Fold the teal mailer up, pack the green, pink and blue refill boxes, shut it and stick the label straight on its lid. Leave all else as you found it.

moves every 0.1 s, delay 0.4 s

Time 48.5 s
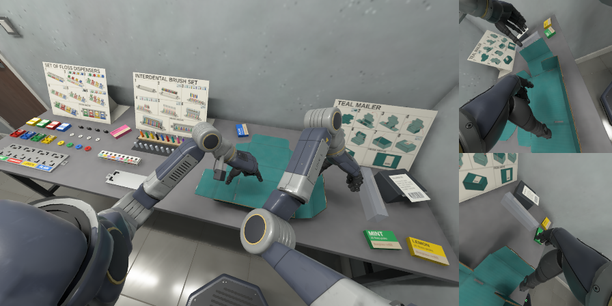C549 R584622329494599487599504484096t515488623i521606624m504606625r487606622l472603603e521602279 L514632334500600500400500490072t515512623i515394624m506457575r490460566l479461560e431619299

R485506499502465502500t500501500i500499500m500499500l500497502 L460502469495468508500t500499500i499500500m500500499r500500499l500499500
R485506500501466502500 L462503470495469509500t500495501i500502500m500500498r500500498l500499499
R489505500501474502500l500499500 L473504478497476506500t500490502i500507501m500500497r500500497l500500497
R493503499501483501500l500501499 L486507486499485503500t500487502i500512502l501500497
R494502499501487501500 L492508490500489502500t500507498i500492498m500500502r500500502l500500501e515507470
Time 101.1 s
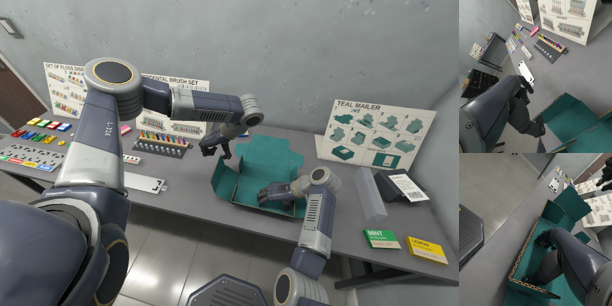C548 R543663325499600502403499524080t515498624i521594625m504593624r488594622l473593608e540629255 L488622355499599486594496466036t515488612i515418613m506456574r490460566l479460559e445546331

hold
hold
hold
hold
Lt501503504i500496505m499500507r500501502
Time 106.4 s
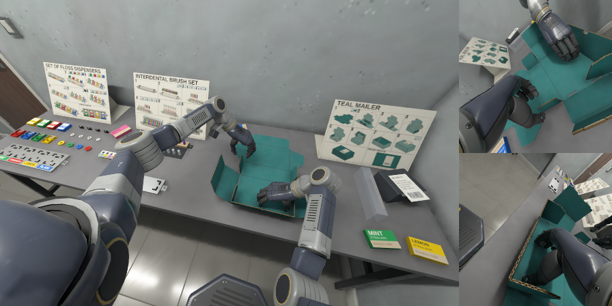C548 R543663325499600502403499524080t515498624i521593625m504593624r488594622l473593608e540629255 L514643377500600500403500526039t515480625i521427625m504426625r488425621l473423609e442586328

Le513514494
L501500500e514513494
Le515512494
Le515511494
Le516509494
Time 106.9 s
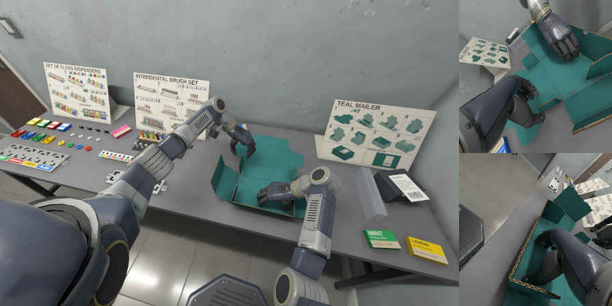C548 R543663325499600502403499524080t515498624i521593625m504593624r488594622l473593608e540629255 L514643377500600500403500526039t515480625i521427625m504426625r488425621l473423609e447596324

Le516509494
Le515507495
hold
hold
L501511500t500497500i500501500m500501500r500501500
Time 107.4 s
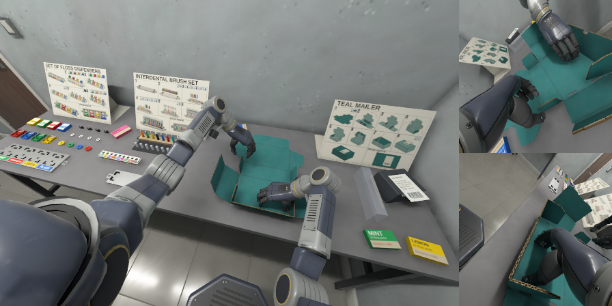C548 R543663325499600502403499524080t515498624i521593625m504593624r488594622l473593608e540629255 L514643377500600500403500525039t515480625i521427625m504426625r488425621l473423609e455603320

L502521500t500494500i500504500m500505500r500505500l500504500
L502522500t500494500
L501518500t500495500i500504500m500505500r500505500l500504500
L501514500501500500500t500495500i500504500m500505500r500505500l500504500
L501509500t500495500i500504500m500505500r500505500l500504500
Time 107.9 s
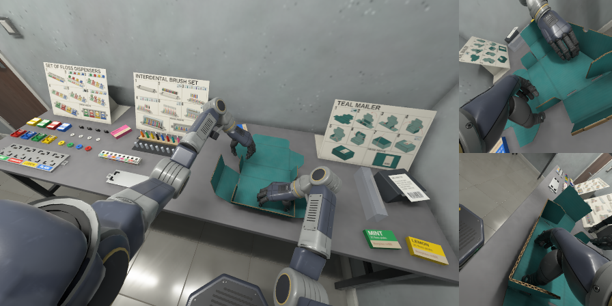C548 R543663325499600502403499524080t515498624i521593625m504593624r488594622l473593608e540629255 L514646377500600500403500526037t515479625i521427625m504427625r488426621l473423609e459605319

L502505500t500495500i500504500m500505500r500505500l500505500
L503502500t500495500i500504500m500505500r500505500l500505500
L503500499t500495500i500504500m500505500r500505500l500506500
L502500499t500495500i500504500m500505500r500505500l500506500
L502500499t500495500i500504500m500505500r500505500l500506500
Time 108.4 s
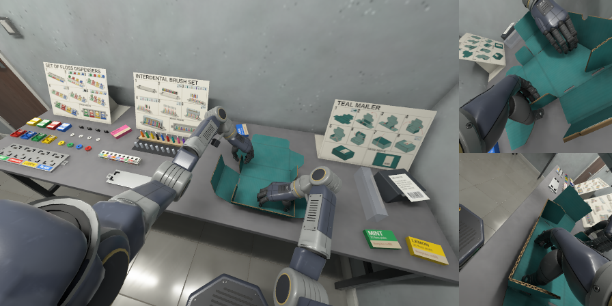C548 R543663325499600502403499524080t515498624i521593625m504593624r488594622l473593608e540629255 L514654377500600500403500526021t515470625i521434625m504435625r488434621l472430610e460606318

L502500500t500495500i500504500m500505500r500505500l500506500
Lt500495499i500504500m500505500r500505500l500506500
L501500499t500494499i500504500m500505500r500505500l500506500
L500497497501500500500t499499500i500505500m500505500r500505500l501505500
L499494495502500500500i500505500m500500499r500501500
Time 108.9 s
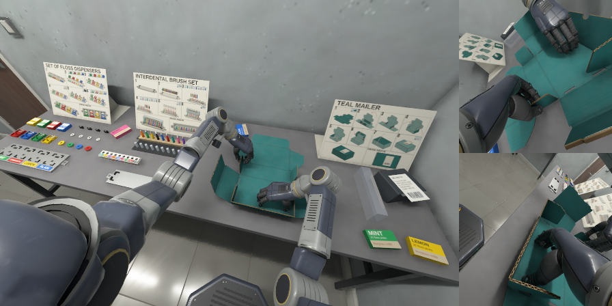C548 R543663325499600502403499524080t515498624i521593625m504593624r488594622l473593608e540629255 L515654376500600501403500526007t515463625i521440625m504443625r488442622l472439610e460606317

L498493492503500499500i500505500
L498493491504500499500t501492498i500501499m500503499r500501499l500504500
L497494489505500499500t502485495i500504498m500506499r500502499
L497495486506500499500t503478492i500508496m500507498r500503499
L496496484508500498500t504477491i499509496m501507497
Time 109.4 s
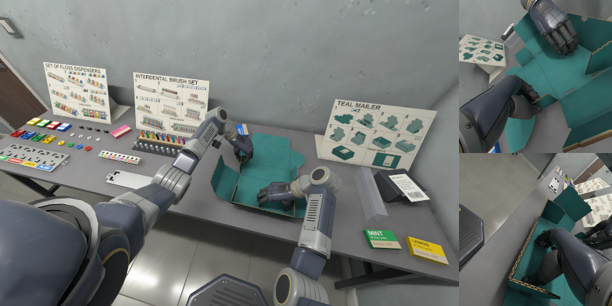C548 R543663325499600501403499524080t515498624i521593625m505593624r488594622l473593608e540629255 L515652375500600503403500526001t514462625i521446626m504446626r488447622l473447610e459608316

L496497482509500497500i499509496m501508496
L496498480510500497500r501503499
L496500479510500498500
L497503479510500497500
L497506479510500497500
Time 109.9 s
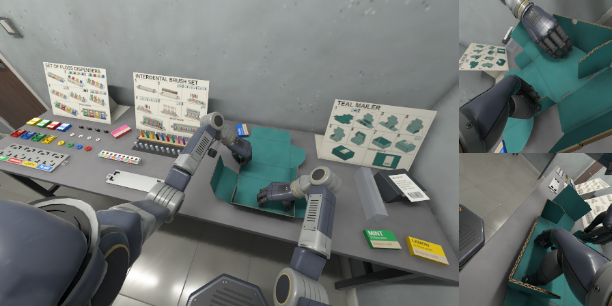C548 R543663325499600501403499524080t515498624i522594625m505593624r488594622l473593608e540629255 L513650369504599516403500526000t514460625i521447625m504447626r487447622l472451610e454618307

L497509480509500498500
L497511482507501499500t507478491i500510496r500502499
L497513485506501499500
L498514488505500499500
L499513491504500499500
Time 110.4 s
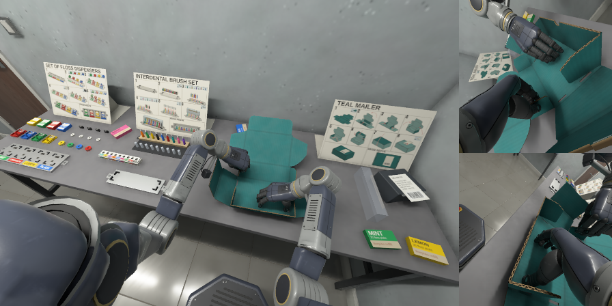C548 R543663325499600501403499523081t514498624i522594625m505594624r488594622l473593608e540629256 L511649360510592537403500525000t512460625i520446625m504448626r488448621l473451610e450629291

L499513495503500500500
L500514498
L500515499t508479491m501508496r500501500l501501499
L500514501
hold
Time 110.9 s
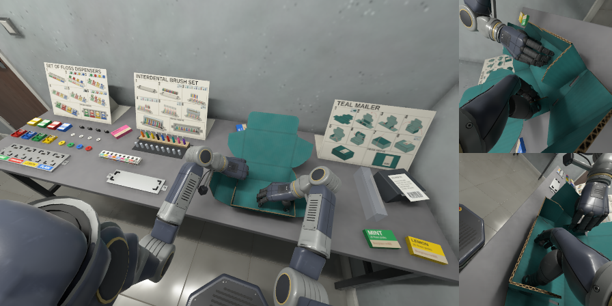C548 R543663325499600501403499524081t514498624i522594625m505594624r488594622l473593608e540629256 L510652355513586549403500525000t513459624i521446625m504448625r488448621l472450610e450634277

L500511503498500500500
hold
hold
L499517504
L499524504
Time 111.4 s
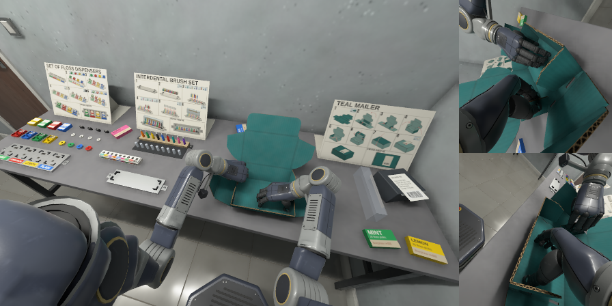C548 R543663326499600502403499524081t514499624i521595625m505594624r488594622l473593608e540629256 L510653354513586550403500525000t515459624i521446625m504448625r488448621l472450609e450635274

L499521504t500479492m500507498r500502499
hold
Lt497482493i498513495m501508497
hold
L499509507t497483493i499515494m501509495
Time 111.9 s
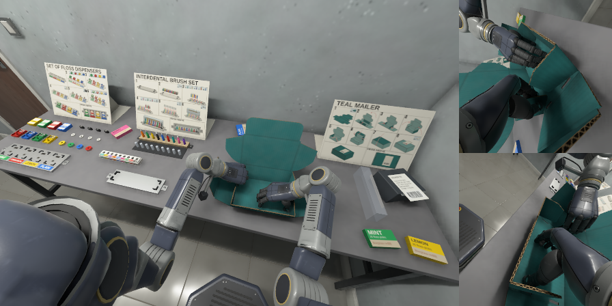C548 R543663326499600502403499524081t514499624i521595625m505594624r488594622l473593608e540630256 L510657353514586549403500526000t519458624i522445626m504448625r488449621l473451609e450635273

hold
Lt496484493
R503509501t502509501i500494500m499496501r500492500l500496501
R504497504t502523501i499487501m499492501
R504481505498503500500t503537497i499480500m500488500
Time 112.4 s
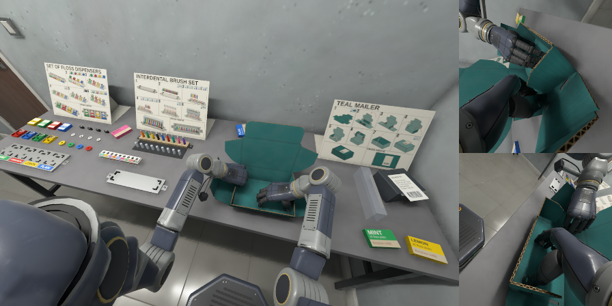C548 R543663326500600502403499524081t514499624i521595625m505594624r488594622l473593608e540630257 L510658353514586549403501526000t518456624i521443626m504447626r487449621l473451609e450635273

R502462505500506500500t503540493i499479499m500486499r500496500l499500499 Lt495483492
R501453501500510500500t503532489i500478496m500484498r500495500l499499499
R500453497500515500500t499479502i501506500m500499501l499499499e490492508
R500460495501518501500i501513501
R500479496501512501500l499503498
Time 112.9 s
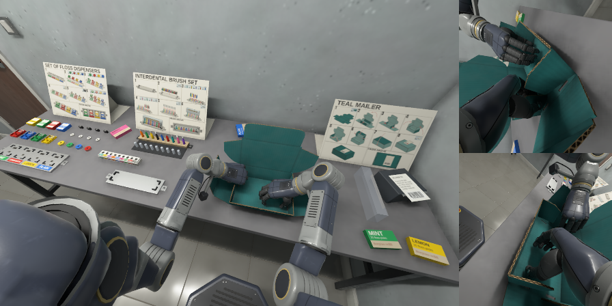C548 R544657326499600500404500527041t516526624i520579626m504585625r488587622l474585610e540628257 L509658353513586549403500525000t518457624i522444626m504448626r487449621l473451609e449635271

Rl499504498
Rl499504498
R500500499500500500500l499504498 L500499499500500500500t495482493i498513495
R500499499l499503498
Rl499503498
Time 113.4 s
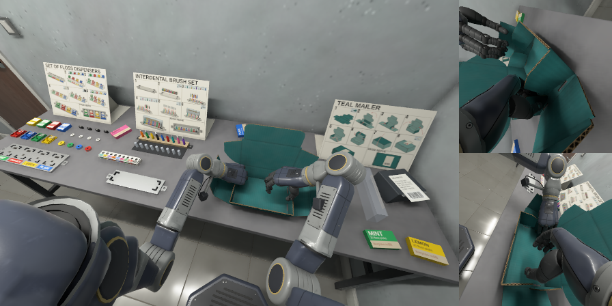C548 R544638325499600502412498548053t515513624i521581625m504581626r488582622l474581611e536626260 L509659353513586549403500525000t517458624i522444626m504448626r487449621l473451609e450635271

Rl499503498
Rl499504498
Rl499504498 L500503500t495482492m501510495
R498496497501508501500l499504498 L499506499
R497490494501519501500l499504498 L499509499499500501500
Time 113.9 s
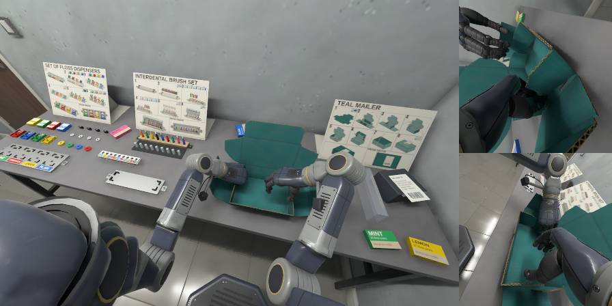C548 R544638325499600501413498548055t515512624i521581625m504582626r488582622l474581611e536626259 L509658353513586550403500525000t516458624i520444626m504447626r487449621l473451609e450635271

R496489491502526502500l499504498 L499509499
R496491489502528502500l499503498 L499508500
R496493489502528502500l499503498
R496495490503529502500l499503498e504511463 Lt494483492i500514494r500500501
R496497490503529502500l499504498
R496498489502529501500l499504498
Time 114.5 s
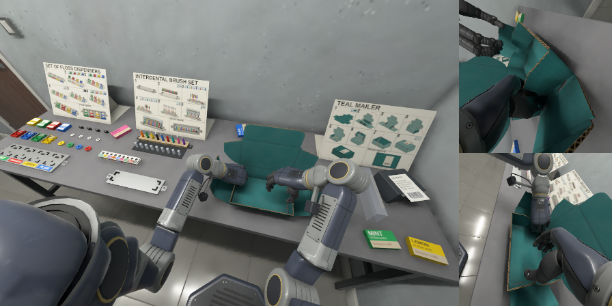C548 R543635323498600504427496568055t515512624i521581625m504582626r488582622l473581611e534629253 L509659353513586549403500525000t516457624i520444626m503448626r487449621l473451609e450635271

R496501489502529501500l499504498 Lr501503499
R496504490503528501500l499504498
R497511492503527501500l499503498
R497519494502524501500l499503498
R498525498501515500500l499503498
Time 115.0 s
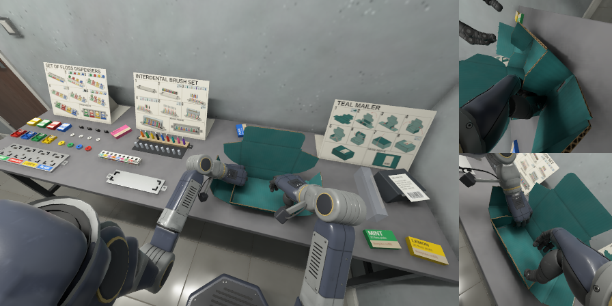C548 R541632318498600509474490596055t515512624i521581625m504582626r488582622l473581611e539635233 L509659353513586549403500525000t515458624i520445626m503448626r487449622l473451609e450635271

R499528502501506500500l499504498
R500531504l499504498
R501530504l499504498
R501520502l499504498
Rl499503498
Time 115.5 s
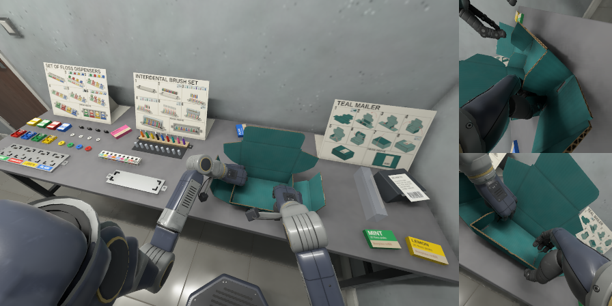C548 R539640314503599514517486597055t515512624i521581625m504582626r488582622l473581611e557636221 L509660353513586549403500525000t515458624i520445625m503448626r488450622l473451609e450635271

R500501500l499503498
Rl499503498
Rl499504498 Lm501510495r500501500
Rl499504498
Rl499504498
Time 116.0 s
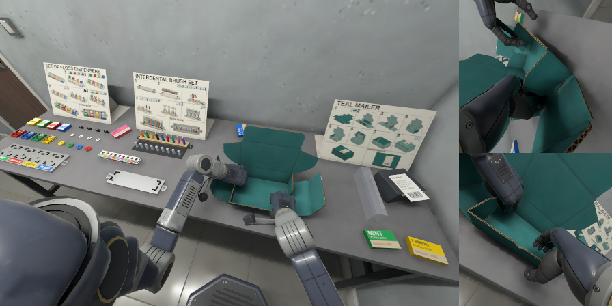C548 R540652316503599514519486597055t515512624i521581625m504582626r488582622l473581611e565635218 L509660353513586549403500525000t515458624i520445625m503448626r488450622l473451609e450635271

R499500501l499504498
Rl499504498
Rl499503498
Rl499503498
Rl499503498
R500498503l499504498
R499494511499502500500l499504498
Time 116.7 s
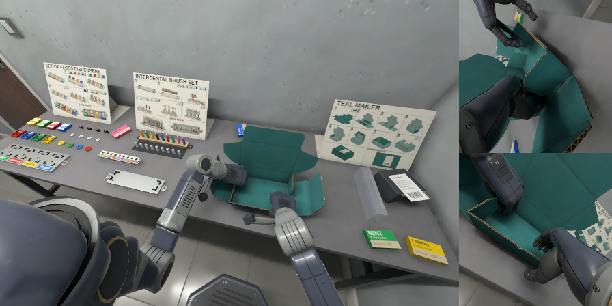C548 R539652316503599514519486597055t515512624i521581625m504582626r488582622l473581611e565635218 L509660353513586549403500525000t515458624i520445625m503448626r488450622l473451609e450635271

R499491516l499504498
R500492514l499504498
R502494511l499503498
R503496510l499503498
R503496510t500501500l499503498
R502497511l499504498
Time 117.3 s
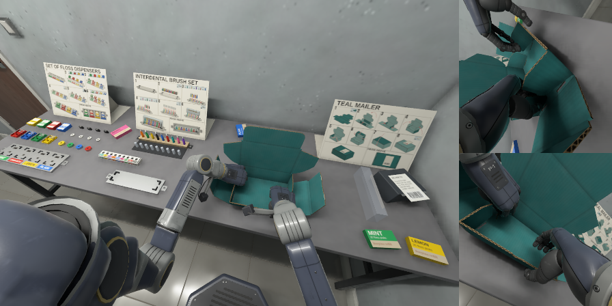C548 R539649321503599513521487597055t515512624i521581625m504582626r488582622l473581611e556637221 L509660353513586549403500525000t515458624i520445625m503448626r488450622l473451609e450635271

R501498509l499504498
R500499504t500502500l499504498
R500499501l499504498 Lt495483493m502510494r499501499
Rl499503498e496499499
Rl499503498
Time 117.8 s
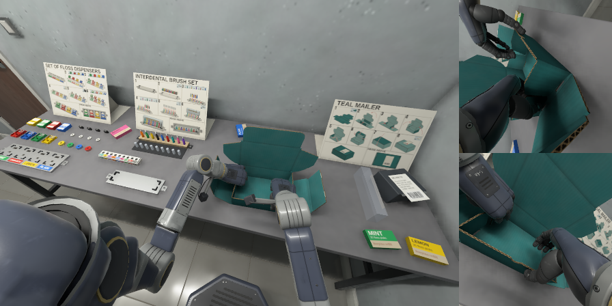C548 R541647327503599513520487597056t515511624i521581625m504582626r488582622l473581611e546636226 L509660353513586549403500525000t515458624i520445625m503448626r488450622l473451609e450635271

Rt500503500l499503498
Rl499504498 Lr500500501
R501500499t501503500l499504498 L499504499500499500500t496485494i501510496m501509495
R502500499500498500500l499504498 L498504498505498499500t496487495i501509497
R503500499500497500500l499504498 L497504497509496498500t497488496i500508497m500508496r500501500
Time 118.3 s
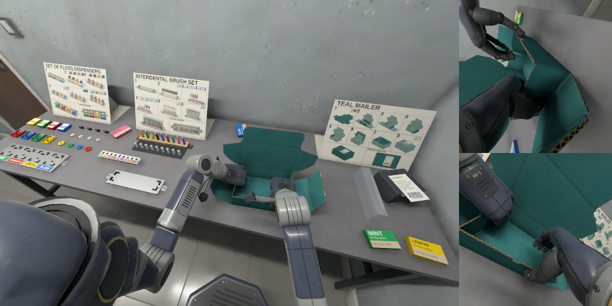C548 R541647328503599513520487597056t515511624i521581625m504582626r488582622l473581611e544636227 L509660353513586549403500525000t515459624i520445625m504448625r487450621l473451609e450635271

R502500500l499503498 L497505497510496498500t497489496i499506498m500507497r501502499
Rl499503498 L497506497511497498500
R500500501t500501500l499503498 L497507497510497498500t498489496i500505498r501503499
Rl499504498 L497508498507498499500t499490496m500507496
R501500501l499504498 L498510499504499500500t500490497
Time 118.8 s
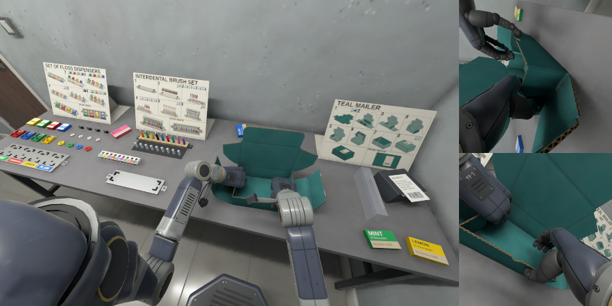C548 R542647327503599513518487597054t515513624i521581625m504582626r488582622l473581611e545636226 L508660353513581558402500521000t514460625i521446625m504448626r486449623l472450609e450636265

Rt499500500l499504498 L499511499t501490497i500504499
Rl499504498 L499512499t502490497i500503499m500506497
Rt500499500l499504498 L499513500
R499499500t500499500l499503498 L498514500t505488497i499504499m500503499r501504498l501501500
Rl499503498 L499514499
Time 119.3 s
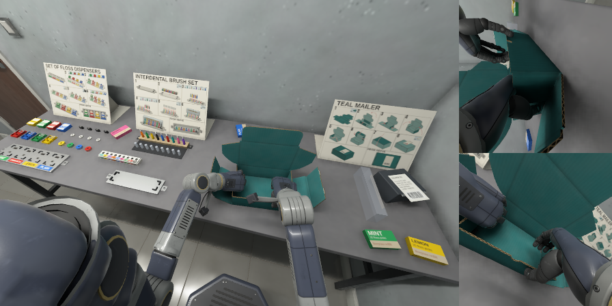C548 R542648328503599513518487597054t515513624i521581625m504582626r488582622l473581611e544636227 L508661353512572569402500518000t512461624i521446625m504448625r487449623l471450609e452637255

Rl499503498 L499513499
Rl499504498
Rl499504498
Rl499504498
R499500498500499500500l499503498
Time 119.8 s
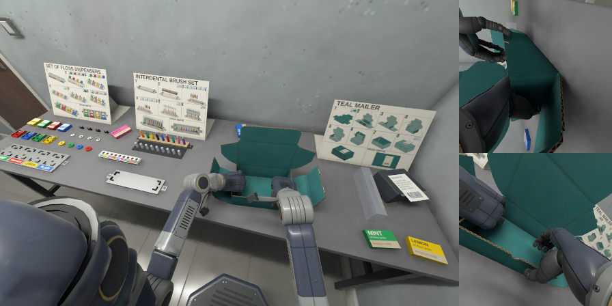C548 R542647329503599513518486597054t515512624i521581625m504582626r488582622l473581611e543636228 L508662353512573568402500517000t512461625i521447625m504448625r487450623l472450610e452637255

R496501492500497500500l499503498
R494494487500496500500l499503498
R496478485l499504498
R500464487499497500500l499504498
R506457493498493500500l499504498
R516459500496487500500l499504498
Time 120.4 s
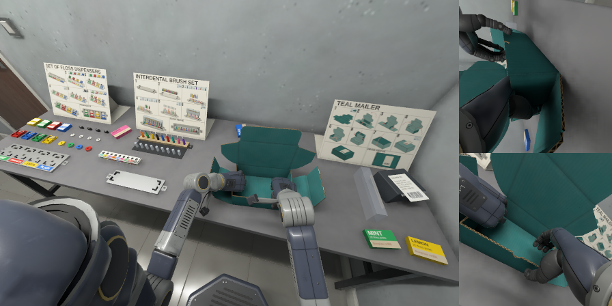C548 R541648327502599513516486598054t515512624i521581625m504582626r488582622l473581611e546636226 L508662353512573568402500518000t512461625i521447625m504448625r487450623l472450610e452637256

R529466508494481500500l499504498
R540474513494480500500l499503498
R548486512496486500500l499503498e496476562
R553496509498491499500l499503498e511482547
R554501507498492499500l499504498e521485540
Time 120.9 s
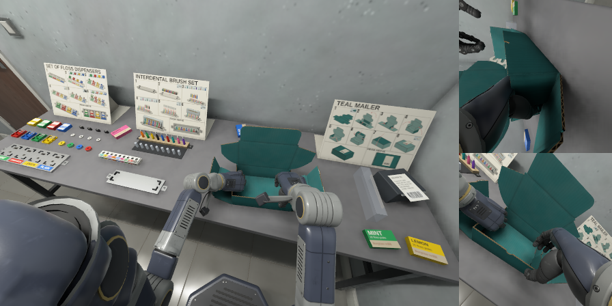C548 R544630322501599511503489599054t515512624i521581625m504582626r488582622l473581611e535634236 L508662353512573568402500517000t512461625i521447625m504448625r487450623l472450610e452637256

R553501507498493499500l499504498e528484537
R553500508498493499500l499504498e532483533
R550504507498494499500l499504498e533485526
R542513506498497499500l499503498e527493514
R530523505499500499500l499503498e516501502
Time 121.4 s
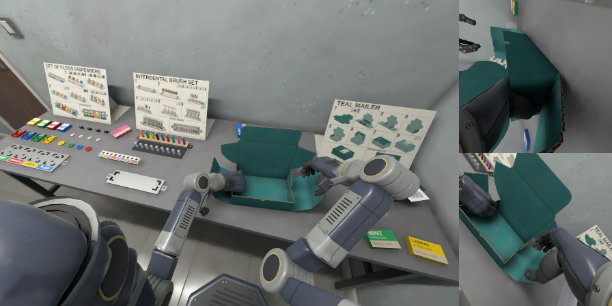C548 R570623327499600503478496597054t515512624i521581625m504582626r488582622l473581611e534622267 L508662353512573568402500517000t512461625i521447625m504448625r487450623l472450610e452637256

R513531503500503499500l499503498
R501537502500506499500l499504498
R496539501500508499500l499504498
R496532501500506499500l499504498
R498517500500503500500l499504498
